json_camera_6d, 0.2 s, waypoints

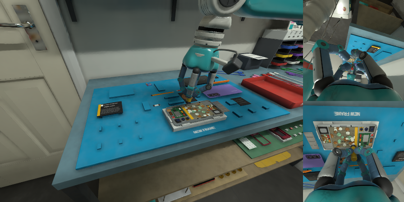R 114 -24 340, -9 83 56, -88 -33 35, 7, tips 0 -10 122, 11 0 123, 0 11 123, -10 0 122. L -237 21 143, 40 68 62, -90 15 41, 6, tips 0 0 123, 19 0 91, 0 -19 91, -19 0 91. Base. Head -27 35. Camera 259, 0 -82 -57
{"right": {"position": [0.114, -0.024, 0.340], "rotation": [-0.474, 0.458, -0.752, -0.876, -0.328, 0.353], "gripper": 0.007, "thumb": [0.000, -0.010, 0.122], "index": [0.011, 0.000, 0.123], "middle": [0.000, 0.011, 0.123], "ring": [-0.010, 0.000, 0.122]}, "left": {"position": [-0.237, 0.021, 0.143], "rotation": [-0.189, 0.721, -0.667, -0.898, 0.148, 0.414], "gripper": 0.006, "thumb": [0.000, 0.000, 0.123], "index": [0.019, 0.000, 0.091], "middle": [0.000, -0.019, 0.091], "ring": [-0.019, 0.000, 0.091]}, "base": [0.000, 0.000, 0.000], "head": [-0.472, 0.611]}

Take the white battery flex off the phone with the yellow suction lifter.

{"right": {"position": [0.137, -0.018, 0.332], "rotation": [-0.477, 0.489, -0.730, -0.878, -0.293, 0.377], "gripper": 0.000, "thumb": [0.001, 0.012, 0.106], "index": [-0.021, 0.000, 0.098], "middle": [0.000, -0.021, 0.098], "ring": [0.021, 0.000, 0.097]}, "left": {"position": [-0.237, 0.022, 0.143], "rotation": [-0.188, 0.721, -0.667, -0.899, 0.147, 0.413], "gripper": 0.006, "thumb": [0.000, 0.000, 0.124], "index": [0.020, 0.000, 0.092], "middle": [0.000, -0.019, 0.092], "ring": [-0.020, 0.000, 0.092]}, "base": [0.000, 0.000, 0.000], "head": [-0.471, 0.612]}
